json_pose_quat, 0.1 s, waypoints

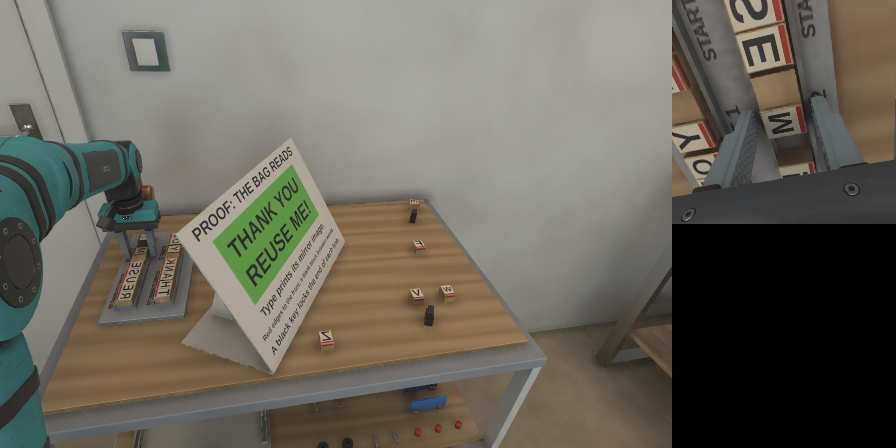R 808 128 45, 1 0 -100, -10 99 0, 43. Camera 47 -225 631, 82 -11 -56, -9 -99 5
{"arm": {"position": [0.808, 0.128, 0.045], "rotation": [0.003, -0.051, 0.999, 0.000], "gripper": 0.043}}

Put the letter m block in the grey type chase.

{"arm": {"position": [0.808, 0.128, 0.047], "rotation": [-0.001, -0.057, 0.998, 0.001]}}
